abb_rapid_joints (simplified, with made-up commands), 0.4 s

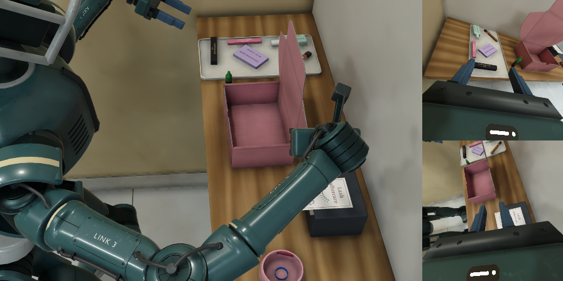R joints 101 47 -82 75 -52 77 -50, 558 -176 245, 12 70 -70, 98 -17 -1, 28. L joints -12 35 47 122 -96 74 -22, 410 413 119, 83 -40 -39, -37 -92 15, 76. Torso joints 345. Base. Camera 239 -797 1007, 13 65 -75, 98 -20 0
T_ROB_R: MoveAbsJ [100.5,46.9,-82.4,74.6,-52.0,77.3,-49.8], v10, fine, tool0;
T_ROB_R: g_MoveTo 28.4;
T_ROB_L: MoveAbsJ [-12.2,35.0,46.7,121.9,-96.2,73.9,-21.8], v10, fine, tool0;
T_ROB_L: g_MoveTo 75.6;
Set_torso [345.3];
Set_base [0.0,0.0,0.0];

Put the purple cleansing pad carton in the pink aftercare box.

T_ROB_R: MoveAbsJ [98.0,46.2,-82.4,74.1,-51.9,76.5,-53.3], v60, fine, tool0;
T_ROB_R: g_MoveTo 24.4;
T_ROB_L: MoveAbsJ [0.8,49.2,27.9,108.7,-94.6,76.5,-27.6], v200, fine, tool0;
Set_torso [344.3];
Set_base [-0.2,-0.2,0.0];
